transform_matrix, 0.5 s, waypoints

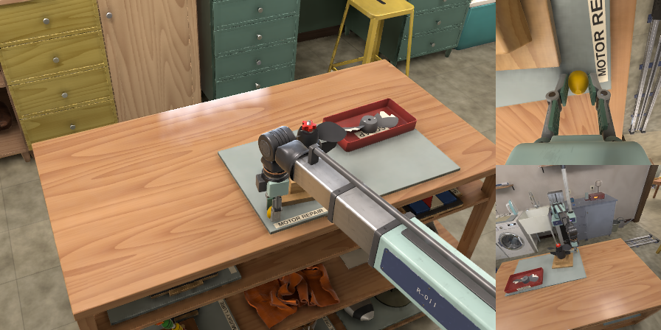R 725 109 28, 0 0 -100, -99 17 0, 30. Base. Camera -148 598 1044, 69 -32 -65, -42 -91 1
matrix: -0.172 -0.985 0.001 0.725 -0.985 0.172 -0.002 0.109 0.002 -0.001 -1.000 0.028; gripper: 0.030
base: 0.000 0.000 0.000

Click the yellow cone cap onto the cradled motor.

matrix: -0.172 -0.985 0.001 0.725 -0.985 0.172 -0.002 0.109 0.002 -0.001 -1.000 0.069; gripper: 0.000
